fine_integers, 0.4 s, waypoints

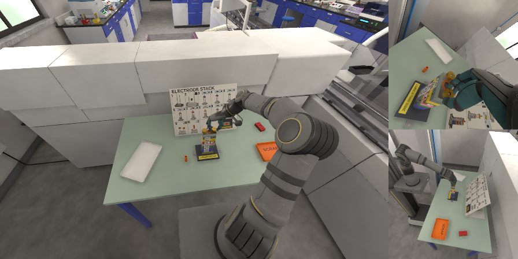R 504 -23 208, 1 -2 -100, 37 93 -1, 17, tips 14 24 104, 21 54 106, 5 53 105. Base. Head -8 48. Camera 18 147 762, 66 -9 -74, -14 -99 0
50378,-2281,20834,5833,30735,-238,1666,1378,2412,10417,2073,5412,10550,475,5262,10461,0,0,0,-1379,8383

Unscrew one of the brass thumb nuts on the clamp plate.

50393,-2221,20954,-9860,29725,-95,279,1357,3718,9992,1895,4492,10270,482,4763,10253,58,57,-8,-1379,8378
